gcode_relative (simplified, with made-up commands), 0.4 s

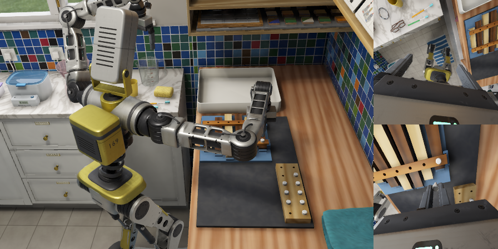R 398 -425 133, 0 0 -100, 57 -82 0, 15. L 322 111 427, 0 0 -100, 0 -100 0, 110. Base. Camera -727 -1005 1132, 61 52 -60, 62 -78 -6

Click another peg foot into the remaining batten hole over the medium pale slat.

T1 G91 G1 X21.8 Y44.3 Z-22.7 A0.0 B0.0 C0.0 S0.0
